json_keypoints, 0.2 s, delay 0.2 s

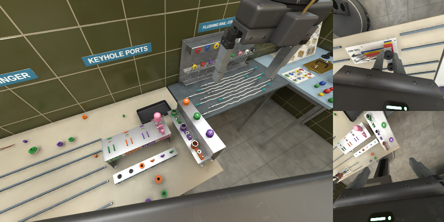R 327 -205 523, 0 0 -100, 0 -100 0, 110. L 39 568 104, 1 0 -100, 13 99 0, 24. Base. Camera 125 -10 689, 61 -9 -79, -14 -99 0
{"right": {"points": [327.0, -205.4, 642.5, 327.2, -140.2, 522.7, 327.2, -270.2, 522.4]}, "left": {"points": [38.5, 568.0, 223.8, 42.2, 589.7, 103.8, 36.5, 546.2, 103.8]}, "base": [0.0, 0.0, 0.000]}

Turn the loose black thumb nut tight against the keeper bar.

{"right": {"points": [326.6, -206.0, 642.6, 326.8, -140.6, 522.7, 326.9, -270.6, 522.4]}, "left": {"points": [37.8, 567.3, 223.6, 54.9, 576.9, 103.6, 21.7, 556.6, 103.6]}, "base": [-0.2, 0.0, 0.000]}
